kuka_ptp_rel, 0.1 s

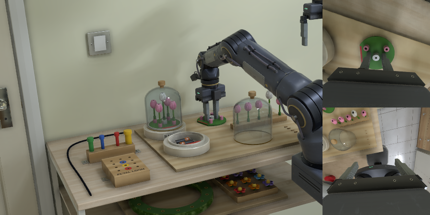R joints 92 -44 99 81 24 93 10, 377 -7 342, 0 0 -100, 0 -100 0, 110. L joints 7 67 2 40 -23 72 19, 666 281 31, -1 0 -100, 32 -95 0, 32. Torso joints 538. Base. Camera -1097 894 673, 93 -22 -30, -25 -97 -7

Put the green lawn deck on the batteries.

L: PTP_REL {A1 0.07, A2 0.13, A3 0.04, A4 -0.25, A5 0.04, A6 0.17, A7 -0.12}
L: GRIP(0.0)
